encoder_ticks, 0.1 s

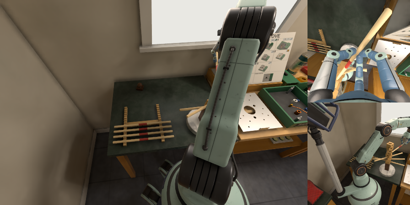R joints 79 40 59 15 90 76, 132 -559 263, 5 18 -98, -92 -37 -12, 5, tips 0 -15 146, 5 6 143, -6 6 143. Torso joints 220. Base. Head -52 51. Camera 22 150 682, 39 -49 -78, -79 -62 0
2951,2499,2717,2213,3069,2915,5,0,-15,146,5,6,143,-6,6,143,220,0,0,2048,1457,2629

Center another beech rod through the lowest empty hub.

2952,2483,2746,2213,3058,2910,0,0,1,137,-8,-5,133,8,-4,133,220,0,0,2048,1457,2629
